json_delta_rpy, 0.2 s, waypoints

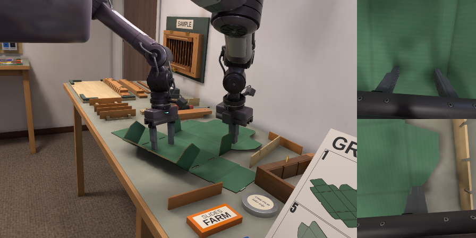R 636 -116 43, 20 1 -98, 4 -100 0, 0. L 465 46 16, 0 -14 -99, -100 -2 0, 65. Base. Camera -148 -599 394, 69 65 -31, 70 -71 7

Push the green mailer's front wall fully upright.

{"right": {"position": {"x": -8.3, "y": -0.6, "z": 12.9}, "rotation": {"roll": 0.1, "pitch": 0.2, "yaw": 0.0}}, "left": {"position": {"x": -2.8, "y": 1.5, "z": -11.7}, "rotation": {"roll": 0.1, "pitch": 0.1, "yaw": -0.3}, "grip": 0.60}}
